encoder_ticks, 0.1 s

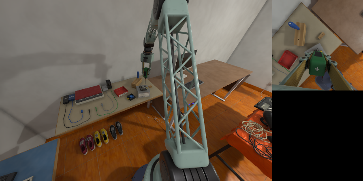R joints 24 42 84 0 54 31, 831 -355 265, 0 0 -100, -82 -57 0, 41. Torso joints 156. Camera 56 171 796, 68 -35 -64, -46 -89 0
2320,2523,3000,2048,2668,2402,41,156

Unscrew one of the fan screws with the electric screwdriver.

2320,2528,3002,2049,2661,2403,32,156
